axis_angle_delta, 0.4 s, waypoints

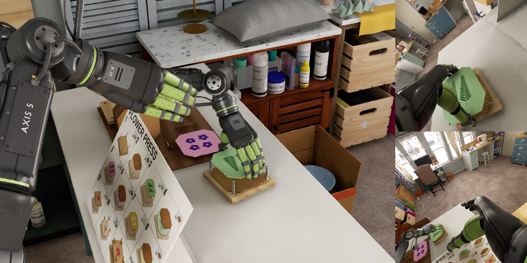R 412 -241 479, 38 68 -63, 82 -56 -11, 96, tips 15 -12 123, 21 106 124, 4 106 125, -13 107 122, -28 104 102. L 620 67 62, 2 -1 -100, -35 94 -1, 96, tips 15 23 117, 21 -115 118, 4 -115 119, -12 -115 118, -28 -108 100. Base. Camera 357 -999 870, 13 83 -54, 98 -17 -4

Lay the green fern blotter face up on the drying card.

right position: 0.0 0.0 0.0; rotation: -0.72 -0.66 0.23 0.1
left position: -0.1 0.0 -2.9; rotation: -0.50 -0.76 -0.42 0.8; thumb: -0.2 -0.1 -0.1; index: 0.0 0.5 0.2; middle: 0.0 0.0 0.0; ring: 0.0 0.2 0.1; little: 0.0 0.0 0.0
base: 0.0 0.0 0.0
